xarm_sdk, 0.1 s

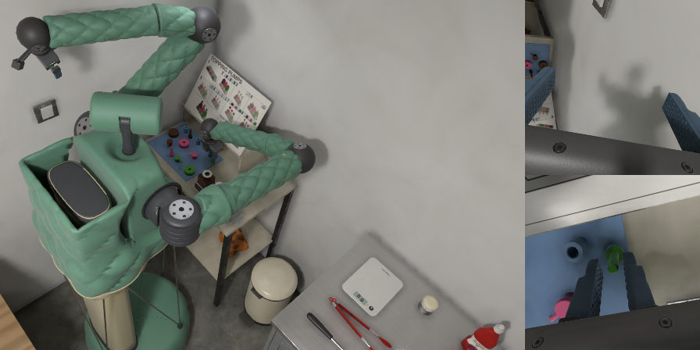R 603 187 61, 17 0 -98, 0 -100 0, 22. L 7 365 748, 23 51 -83, -12 86 50, 110. Base. Camera -418 -879 1713, 52 38 -76, 72 -68 15
right.set_servo_cartesian([603.3, 186.9, 61.3, -179.9, -10.0, 0.0])
right.set_gripper_position(172)
left.set_servo_cartesian([7.4, 364.7, 748.4, 149.0, 15.1, 179.1])
left.set_gripper_position(850)
base.move(0.0, 0.0, 0.0)

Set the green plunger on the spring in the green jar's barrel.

right.set_servo_cartesian([603.9, 186.7, 61.6, -179.9, -10.0, 0.0])
right.set_gripper_position(69)
left.set_servo_cartesian([7.6, 364.7, 748.4, 149.0, 15.1, 179.1])
base.move(0.0, -0.1, 0.0)
